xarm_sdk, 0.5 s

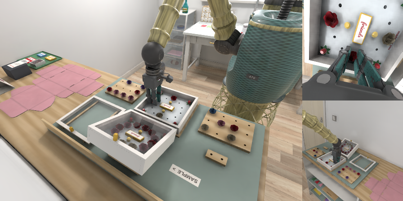R 697 -296 50, 0 0 -100, 99 16 0, 21. Base. Camera 1130 94 528, -56 -53 -64, -67 74 -4
arm.set_servo_cartesian([697.1, -296.3, 50.0, -180.0, -0.1, 99.3])
arm.set_gripper_position(156)
base.move(0.0, 0.0, 0.0)

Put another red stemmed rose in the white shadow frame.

arm.set_servo_cartesian([696.7, -294.5, 60.3, -180.0, -0.1, 99.3])
arm.set_gripper_position(232)
